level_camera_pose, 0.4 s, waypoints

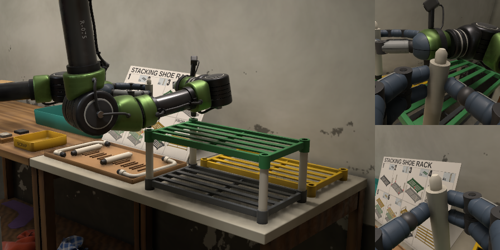R 20 268 1693, 6 10 99, 100 0 -6, 14, tips 0 -15 143, 12 16 146, -12 16 146. L -110 269 1553, 99 4 9, 9 -4 -99, 14, tips 0 15 144, 12 -15 145, -12 -16 146. Base. Camera 541, 0 22 97, 100 -1 0
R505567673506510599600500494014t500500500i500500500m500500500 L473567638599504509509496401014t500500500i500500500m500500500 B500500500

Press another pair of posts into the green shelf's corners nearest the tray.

R505569673506509599600499494000t500527486i500471485m500472486 L473569638600504509509496401000t500473486i500527487m500528486
